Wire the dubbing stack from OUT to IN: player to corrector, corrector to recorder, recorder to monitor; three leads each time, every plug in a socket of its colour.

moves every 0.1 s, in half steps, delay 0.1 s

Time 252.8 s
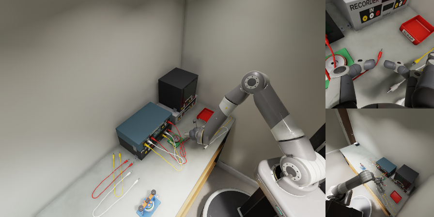C541 R556742448495570571598490517020t500477657i530625657m500520660r470625657e607607409

hold
R500498500
hold
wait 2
R501516516
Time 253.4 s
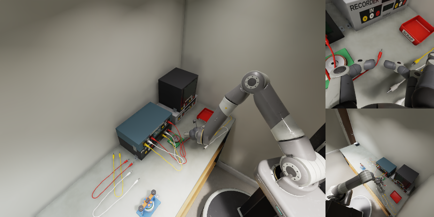C541 R556742448495570571598490517020t500477657i530625657m500520660r470625657e607607409

R501534531500498500500
R501544537
R502544533500496500500e510544526
R502540523
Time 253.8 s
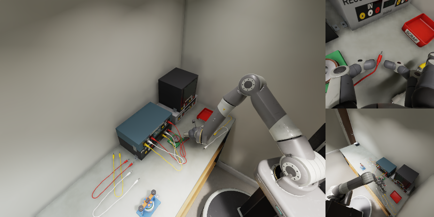C541 R556749455494571571598490518020t500477657i530625657m500520660r470625657e606612412

R503532516
R501518507r500499501
hold
Rt500500501
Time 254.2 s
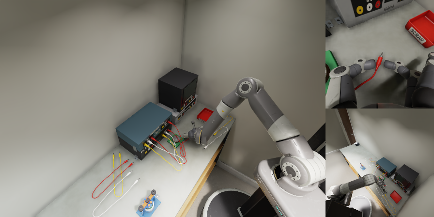C541 R556754458494570571598490519020t500478657i530625657m500520660r470626656e607618415

hold
Rt500503501m500496500r500499502
Rt500504501m500495500
Rt500504501m500495500
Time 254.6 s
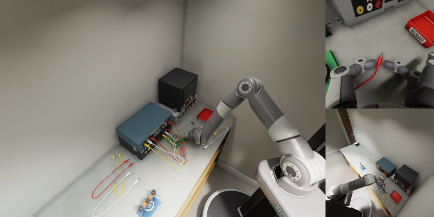C541 R556754457494570571598490519015t500480657i530625657m500518660r470626656e607618415

Rt500504501m500495500
Rm500495500r500499501
Rt500503500m500495500
Rt500499500m500499500
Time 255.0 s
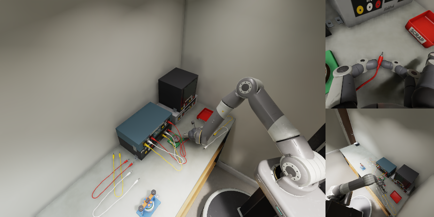C541 R556754457494570571598490519007t500483658i530625657m500513661r470626656e607618415

Rt500507496i500497503m500487492r500497502
Rt500515490i500493506m500476482r500494505
Rt500520486i500493506m500468475r500492507
Rt500520486i500492506m500469475r500493506
